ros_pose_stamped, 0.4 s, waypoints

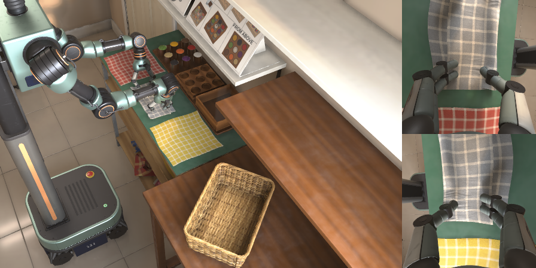R 514 -85 26, -10 37 -92, 99 0 -11, 40, tips 0 -29 146, 12 28 147, -12 28 147. L 518 81 26, -10 -37 -92, -99 0 11, 40, tips 0 29 145, 12 -28 146, -12 -28 147. Base. Camera -53 -1397 1484, 34 56 -76, 87 -50 3
right_pose: {position: {x: 0.5136, y: -0.0846, z: 0.0260}, orientation: {x: -0.702, y: -0.685, z: -0.096, w: 0.172}}
right_gripper: {position: 0.0402}
right_thumb: {thumb_x: 0.0000, thumb_y: -0.0294, thumb_z: 0.1459}
right_index: {index_x: 0.0115, index_y: 0.0279, index_z: 0.1468}
right_middle: {middle_x: -0.0115, middle_y: 0.0280, middle_z: 0.1467}
left_pose: {position: {x: 0.5185, y: 0.0809, z: 0.0265}, orientation: {x: 0.700, y: -0.686, z: 0.098, w: 0.172}}
left_gripper: {position: 0.0398}
left_thumb: {thumb_x: 0.0000, thumb_y: 0.0291, thumb_z: 0.1455}
left_index: {index_x: 0.0115, index_y: -0.0277, index_z: 0.1465}
left_middle: {middle_x: -0.0115, middle_y: -0.0279, middle_z: 0.1468}
base: {forward: 0.0000, left: 0.0000, turn_left: 0.000}

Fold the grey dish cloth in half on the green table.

right_pose: {position: {x: 0.5428, y: -0.0813, z: 0.0261}, orientation: {x: -0.702, y: -0.685, z: -0.096, w: 0.172}}
right_gripper: {position: 0.0395}
right_thumb: {thumb_x: 0.0000, thumb_y: -0.0295, thumb_z: 0.1459}
right_index: {index_x: 0.0115, index_y: 0.0280, index_z: 0.1468}
right_middle: {middle_x: -0.0115, middle_y: 0.0283, middle_z: 0.1468}
left_pose: {position: {x: 0.5430, y: 0.0838, z: 0.0266}, orientation: {x: 0.700, y: -0.686, z: 0.098, w: 0.172}}
left_gripper: {position: 0.0393}
left_thumb: {thumb_x: 0.0000, thumb_y: 0.0294, thumb_z: 0.1454}
left_index: {index_x: 0.0115, index_y: -0.0277, index_z: 0.1464}
left_middle: {middle_x: -0.0115, middle_y: -0.0277, middle_z: 0.1467}
